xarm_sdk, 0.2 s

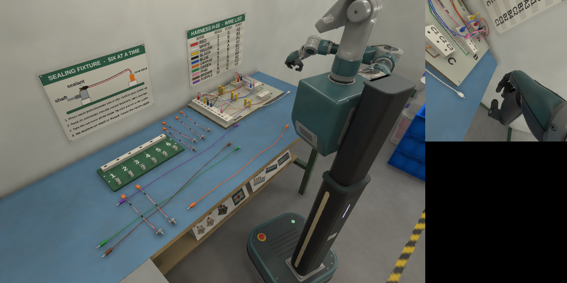R 599 -344 947, 12 -39 -91, 96 29 0, 9, tips 18 30 106, 18 64 107, 6 44 74, -10 40 66, -21 39 59. Base. Camera -446 690 1608, 68 -33 -65, -45 -89 -1
arm.set_servo_cartesian([598.6, -343.5, 947.1, 179.8, 24.4, 106.9])
arm.set_gripper_position(79)
arm.move_thumb(17.6, 30.0, 106.2)
arm.move_index(18.1, 63.9, 107.5)
arm.move_middle(6.3, 43.9, 74.0)
arm.move_ring(-9.6, 39.8, 65.5)
arm.move_little(-21.5, 39.0, 59.4)
base.move(0.0, 0.0, 0.0)

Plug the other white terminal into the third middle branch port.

arm.set_servo_cartesian([602.4, -345.3, 944.3, 180.1, 24.3, 107.0])
arm.set_gripper_position(81)
arm.move_thumb(17.7, 29.8, 106.2)
arm.move_index(18.1, 63.4, 107.4)
arm.move_middle(6.3, 44.0, 74.0)
arm.move_ring(-9.6, 39.8, 65.6)
arm.move_little(-21.3, 39.0, 59.4)
base.move(2.3, -1.4, 0.2)
